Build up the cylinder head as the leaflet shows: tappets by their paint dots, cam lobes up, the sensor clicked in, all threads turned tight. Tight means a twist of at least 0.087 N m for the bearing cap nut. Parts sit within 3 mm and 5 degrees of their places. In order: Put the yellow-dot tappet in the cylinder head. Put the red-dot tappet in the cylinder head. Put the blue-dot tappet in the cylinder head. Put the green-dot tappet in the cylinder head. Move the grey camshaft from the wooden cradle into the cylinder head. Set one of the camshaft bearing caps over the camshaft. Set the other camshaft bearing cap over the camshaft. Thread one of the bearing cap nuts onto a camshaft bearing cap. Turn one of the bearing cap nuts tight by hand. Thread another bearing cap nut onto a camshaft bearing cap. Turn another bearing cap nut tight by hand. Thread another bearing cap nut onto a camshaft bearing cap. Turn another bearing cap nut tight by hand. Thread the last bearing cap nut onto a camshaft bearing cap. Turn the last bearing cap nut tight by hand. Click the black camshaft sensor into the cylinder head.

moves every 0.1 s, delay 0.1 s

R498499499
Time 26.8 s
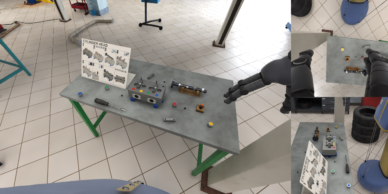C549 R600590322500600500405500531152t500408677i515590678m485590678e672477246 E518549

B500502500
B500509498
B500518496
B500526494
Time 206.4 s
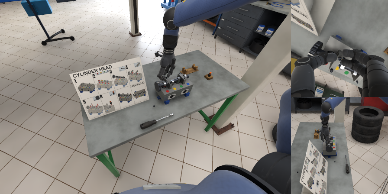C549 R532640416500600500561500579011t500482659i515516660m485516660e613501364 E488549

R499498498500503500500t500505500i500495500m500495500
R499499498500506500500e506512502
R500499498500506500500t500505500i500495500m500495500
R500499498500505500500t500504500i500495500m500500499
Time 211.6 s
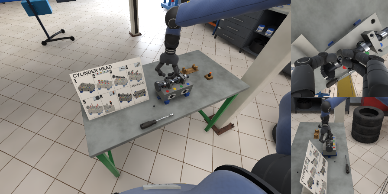C549 R535641417500600500596500472012t500482659i515516660m485517661e620512364 E488549

R495498497500450500500e492491501
R496499497500450500500e492491501
R497498497500451500500e493491500
R497497497500466500500
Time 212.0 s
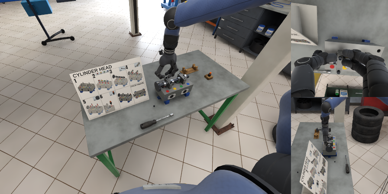C549 R533641416500600500584500554012t500482659i515516660m485517661e617507364 E488549

R499498497500485500500
hold
R500499499
hold
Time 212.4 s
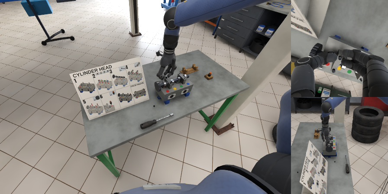C549 R533640416500600500570500571012t500482659i515516660m485517661e615505364 E488549

hold
R498498499500505500500t500502500i500499500m500498499e505511502
R498498499500510500500t500505500i500495500m500494499e509520503
R499499499500510500500t500505500
R499499500500507500500t500504500i500495500m500499500
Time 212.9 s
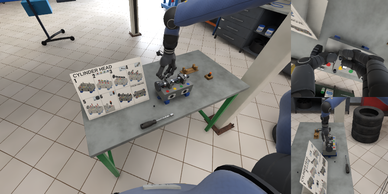C549 R533640416500600500576500565009t500484659i515515660m485516660e618509365 E488549

R499499499500505500500t500504500i500495500m500501499
R499499499500507500500i500495500
R500499500500523500500t500504500
R502499501500540499500t500500499i500500499m500498499
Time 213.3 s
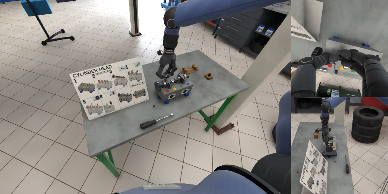C549 R533640416500600500582500557000t500489659i515509660m485516660e618510365 E488549

R503498501500548499500t500503497i500498498m500493498
R503499500500550500500t500508493i500494495m500490495e507512500
R502499499501550500500t500511492i500491495m500487494
R502498498501547500500i500493496
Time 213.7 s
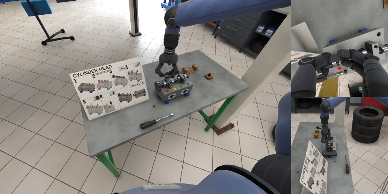C549 R534640417500600500600500494000t500490658i515506658m485516660e621515365 E488549

R502498497500545500500t500512492i500494497m500486493e503505500
R502499496499545500500m500485493
R501499496500547500500e503507500
R501499495500547500500e504510500
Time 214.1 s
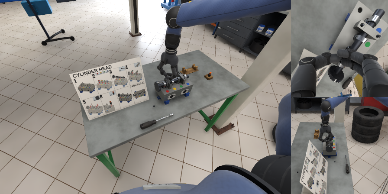C549 R536641417500600500573500432000t500491658i515502656m485516661e623518364 E488549

R500499495500548500500e505511500
R499499494500548500500e505511500
R498499494500548500500e504510500
R498499494500548500500
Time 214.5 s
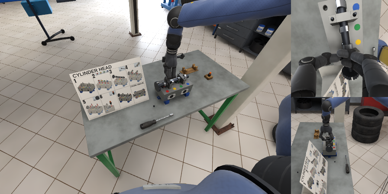C549 R537640416500600500511500401000t500491658i515502656m485516661e626521364 E488549

R497499495500548500500
R496499495500547500500
R495499495500547500500e500509502
R495499496500548500500e499507502
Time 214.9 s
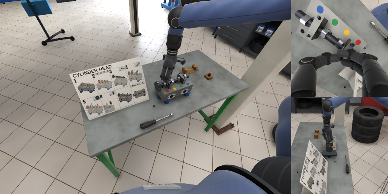C549 R537640414499600501443500418000t500491658i515502657m485516661e628525363 E488549

R494499497499548500500e500509502
R494499497499548500500e498510503
R494499498500547500500e497508503
R493499499500547500500t500512493m500484492e497507503
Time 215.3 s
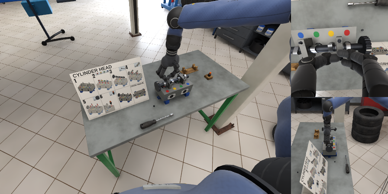C549 R536640413500600500403500477000t500491658i515502657m485516661e628528364 E488549

R493499500500548500500t500506496i500497498m500492496
R494499501500548500500t500500499i500499500m500499500
R495499501500541500500t500499500i500502500m500502500
R498499500500508500500t500497500i500503500m500504500e498501501
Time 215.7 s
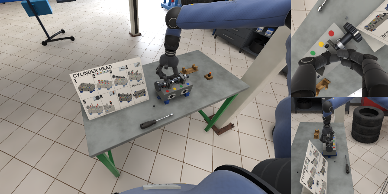C549 R534641413500600500411500546000t500490658i515502657m485515661e628531365 E488549

R501499499500472500500t500497500i500504500m500506500
R502498498500455500500t500494500i500509501
R503498498500452500500t500495500i500510502m500500499e502495498
R503498499501452500500i500509502m500497499
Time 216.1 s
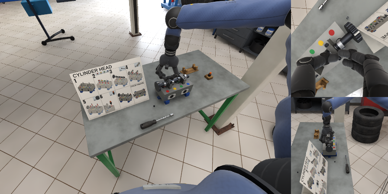C549 R534641413500600500403500525005t500486658i515506657m485520661e628531365 E488549

R502498500501452500500i500505502m500496499
R502499501500452500500e500494499
R502499502500452500500i500501501
R501498502500452500500
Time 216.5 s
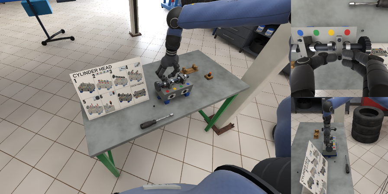C549 R536641413500600500410500456011t500482658i515515659m485517660e628528364 E488549

R501499501500452500500e497494500
R501499502501452500500i500501500
R500498502501452500500
R499498502500452500500e496492501
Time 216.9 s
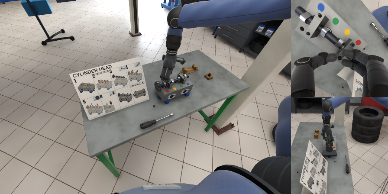C549 R536641414500600500454500411011t500482658i515515660m485516660e627524364 E488549

R498498502500452500500
R498498502501452500500
R497498502501453500500e494492501
R497498502501452500500
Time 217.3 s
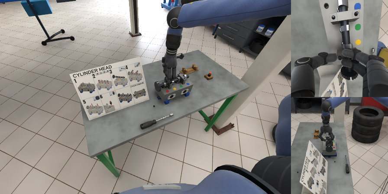C549 R536641416500600500532500405012t500482658i515516660m485516660e625521364 E488549

R496498501501452500500
R496498500500451500500e492492502
R496498500500450500500e491489502
R495499499500450500500e491490502
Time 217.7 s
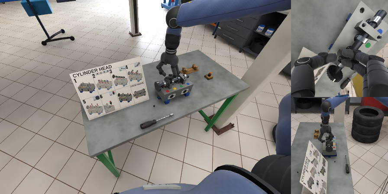C549 R535640417500600500587500450012t500482658i515516660m485516660e622516364 E488549

R495498498501450500500e493491501
R496498497501450500500e493492501
R496498497500450500500e492491501
R497498498500458500500e495493500
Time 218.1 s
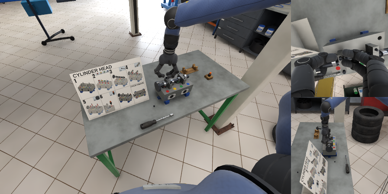C549 R533641417500600500597500523012t500482658i515516660m485516660e619511365 E488549

R498499498500478500500
R499499498500493500500
hold
hold
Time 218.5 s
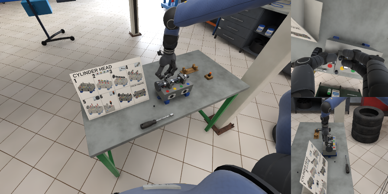C549 R533641416500600500581500558012t500482658i515516660m485516660e617508365 E488549

R500498500500521500500t500505500i500495500m500495500
R501497501500540500500
R502498500500534500500m500501500e504509501
R500499499500517500500t500504500i500495500m500501499
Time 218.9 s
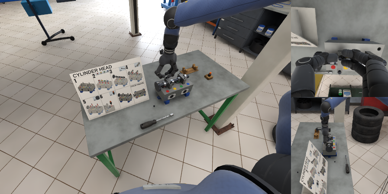C549 R533640417500600500595500533006t500485658i515513660m485515661e619511365 E488549

R499498499500507500500i500495500
R499498499500506500500t500503500
R501498499500519500500t500499500i500499500m500499500
R503499499500537499500t500503498i500497499m500495499
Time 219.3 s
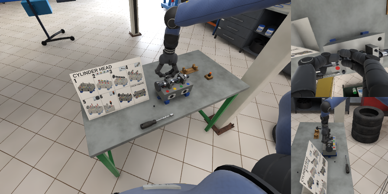C549 R534640417500600500599500514000t500489658i515508660m485516660e619512365 E488549

R503499499500547499500t500508495i500494496m500491496e506513501
R503499499500550500500t500513492i500490494m500488494
R502499498501550500500e508512499
R502499496500549500500t500512492i500493496m500486493
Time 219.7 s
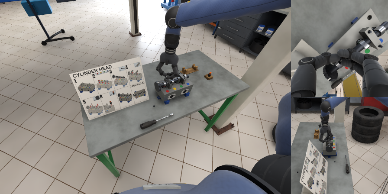C549 R535640417500600500588500452000t500490658i515503657m485516660e622516364 E488549

R501499496500548500500m500485493
R501499495500548500500t500512492e505510500
R500499495500548499500e505509500
R499499495500548500500e504509500
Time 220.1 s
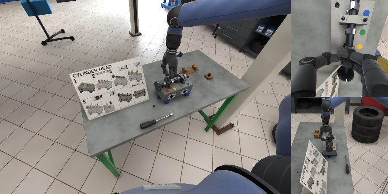C549 R536640416499600500534501406000t500491658i515502657m485516661e625520364 E488549

R498499495500548500500
R498499495500548500500
R497499495500548500500
R496499496500548500500e502510501
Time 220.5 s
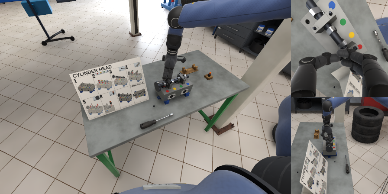C549 R537640415500600500473500404000t500491658i515502657m485516661e627524364 E488549

R495499496500547500500e499507502
R495499497500548500500e499508502
R494499498499548500500e500508502
R494499498500548500500e500509502
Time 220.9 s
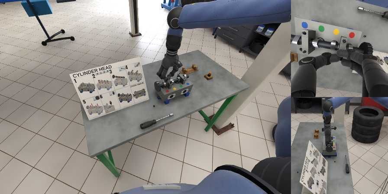C549 R536640413500600501412500453000t500491658i515502657m485516661e628527364 E488549

R494499499500547500500e500509502
R494499500500548500500i500494497m500484491e500509502
R494499501500548500500e498509503
R495499501500548500500e497509503
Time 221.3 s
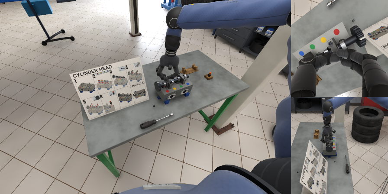C549 R535640412500600500403500523000t500491658i515502657m485515661e628530365 E488549

R495499502500547500500t500506496i500497498m500492496e497509503
R496500502500545500500t500500499i500501500m500499500e499508502
R496500503500542500500t500499500i500502500m500502500e498496501
R499499501500513500500t500497500i500503500m500504500e496487500
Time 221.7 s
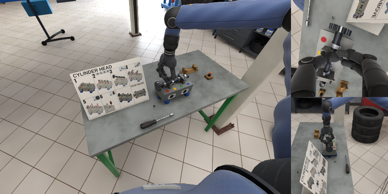C549 R533641413500600500441500581000t500490658i515502657m485515661e627533366 E488549

R501498498500477500500t500496500i500504500m500505500
R502498497500457500500t500494500i500510501m500505500e501492498
R502498497500452500500i500510501m500501499
R502498497500451500500i500509502m500497499
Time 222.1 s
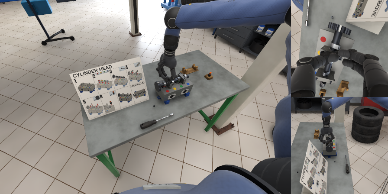C549 R534641413500600500429500570005t500486658i515506658m485519661e626528365 E488549

R503498498500452500500e503493497
R503498499500452500500
R502498499500452500500
R502499500500452500500e499493499
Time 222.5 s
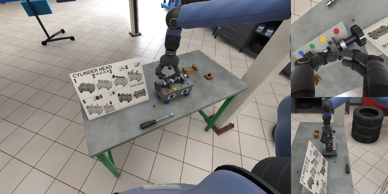C549 R535641413500600500400500505011t500483658i515515659m485517660e626525364 E488549

R503499501501452500500
R502498502501452500500
R502498501500452500500e497494500
R500498502500453500500
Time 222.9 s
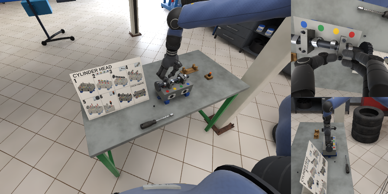C549 R536641414500600500422500438011t500483658i515515659m485517660e627522363 E488549

R499498502500453500500e496491500
R500499502500452500500
R499498502501453500500
R499498502501455500500e499502501
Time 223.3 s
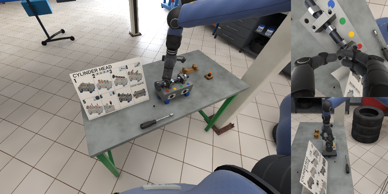C549 R537641415500600500481500402011t500483658i515515659m485517660e624517363 E488549

R499498502500455500500
R498499502500454500500
R496499502501453500500e492491502
R496498501501452500500e490489502
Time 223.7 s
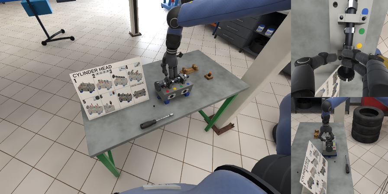C549 R536640416500600500548500412011t500483658i515515659m485517660e623516364 E488549

R496497500501451500500e492490501
R496499499500451500500e493492501
R496499499500450500500e491491502
R495498499500452500500e491492502
